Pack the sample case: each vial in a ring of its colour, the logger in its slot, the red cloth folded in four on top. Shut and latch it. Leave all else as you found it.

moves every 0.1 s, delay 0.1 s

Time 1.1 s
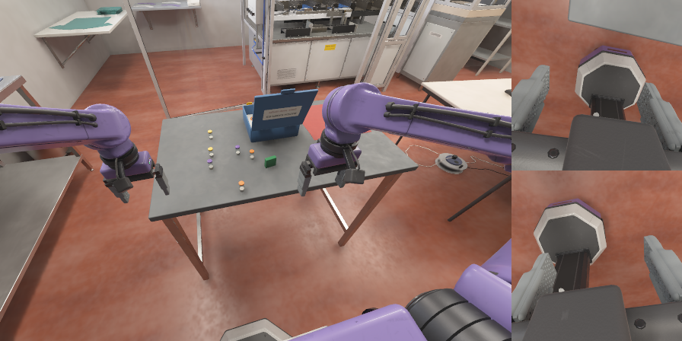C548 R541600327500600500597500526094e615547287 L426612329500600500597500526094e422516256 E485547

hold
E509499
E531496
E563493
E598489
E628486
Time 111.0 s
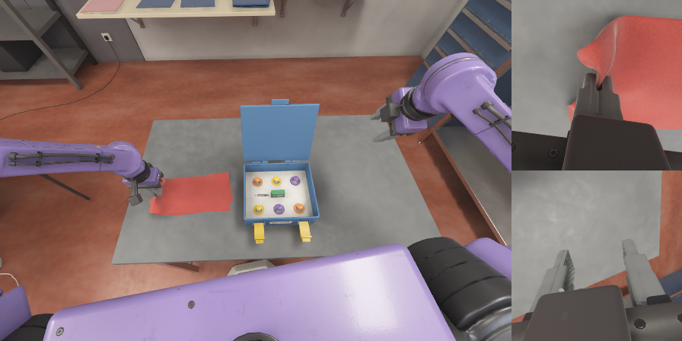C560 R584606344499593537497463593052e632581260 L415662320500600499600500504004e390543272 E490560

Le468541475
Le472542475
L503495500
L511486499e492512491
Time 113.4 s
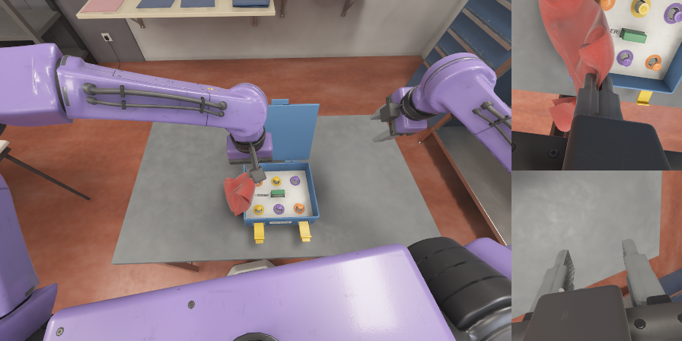C560 R584606344499593537497463593052e632581260 L502617314508600500600492504004e423531285 E490560

L565533503501500488500e539530521
L563529504501500488500
L561525505501500489500
L560521505501500489500e536534513
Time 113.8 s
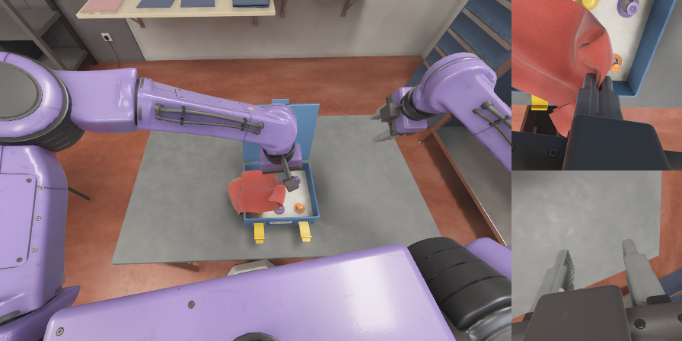C560 R584606344499593537497463593052e632581260 L525628315521598500598479504004e439542293 E490560

L560519506501500490500e536534510
L560518506501500490500e536535507
L555517506501500490500
L546514505501500492500
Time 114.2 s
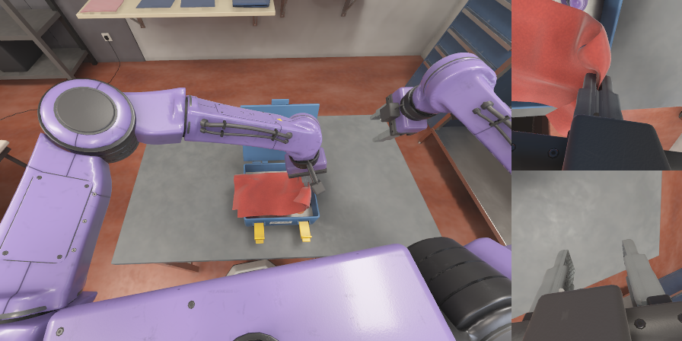C560 R584606344499593537497463593052e632581260 L544634317531595500595469504004e451552296 E490560

L533510504501500494500
hold
L507503502
L501501501
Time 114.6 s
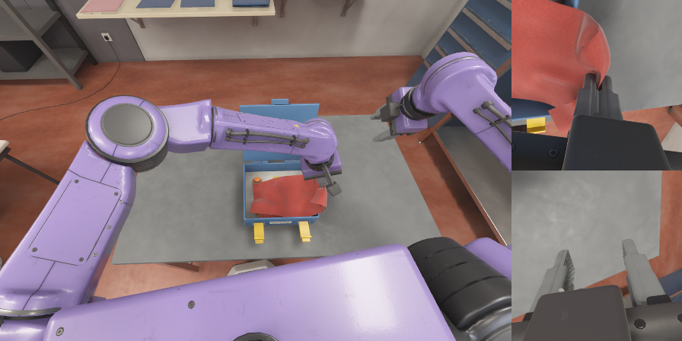C560 R584606344499593537497463593052e632581260 L552636318535594501594465504004e456556295 E490560

hold
hold
hold
L489500501
L477499501500500502500
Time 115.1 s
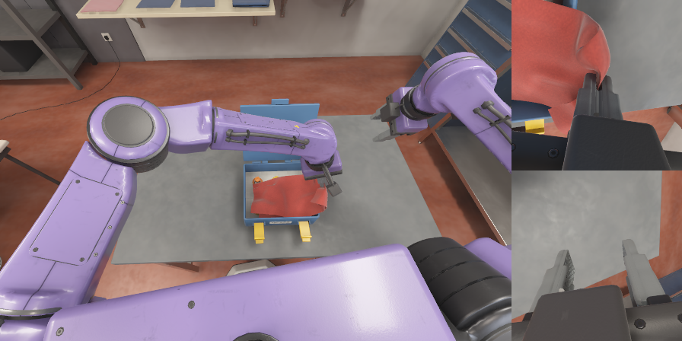C560 R584606344499593537497463593052e632581260 L552636318535594501593465503004e457556295 E490560

L464499501500500503500e472489503
L457499501500500505500e470487502
L452501501500500508500e472487501
L450503502500500512500e478486499
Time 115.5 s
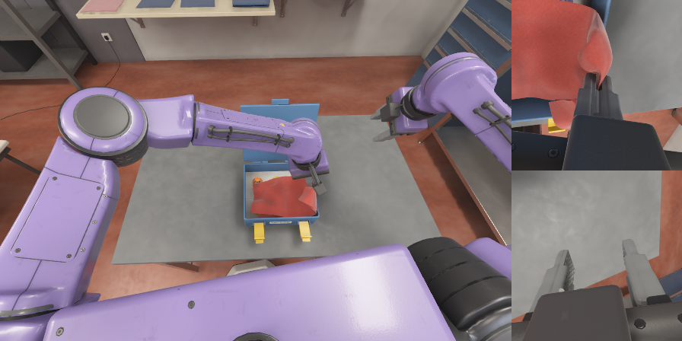C560 R584606344499593537497463593052e632581260 L540636318531595501595469504004e448552296 E490560

L449505502499500515500e484487498
L450507502499500516500e488487497
L453509501499500515500e490489497
L457511501499500513500e491492498
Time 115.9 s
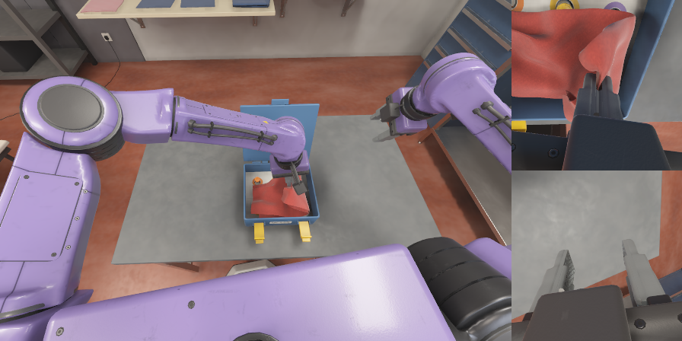C560 R584606344499593537497463593052e632581260 L526638319518598501598482504004e443549296 E490560

L460513501499500512500e493496499
L463514501500500510500e493497499
L468514501500500509500e494500500
L473513500500500507500e496499500
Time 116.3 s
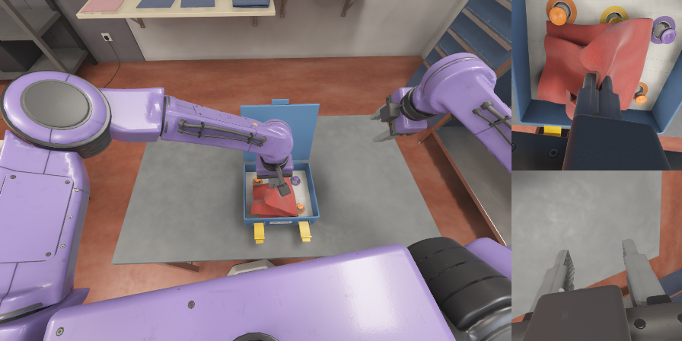C560 R584606344499593537497463593052e632581260 L512642319505600500600495504004e440547295 E490560

L482509500500500505500e498500500
L490505500500500503540
L496501500500500502540
L499500500500500501540
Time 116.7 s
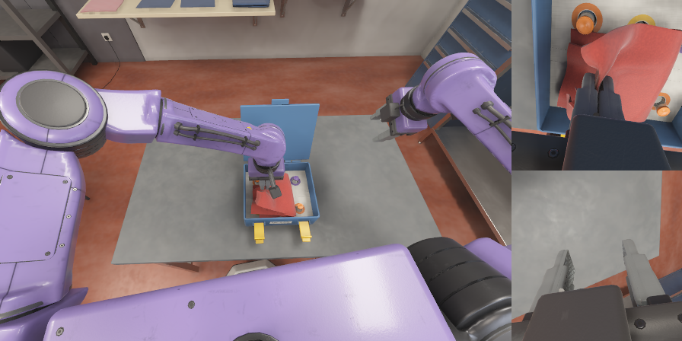C560 R584606344499593537497463593052e632581260 L507645319500600500600500504022e439547295 E490560

L500499500500500500513
hold
hold
L500498499
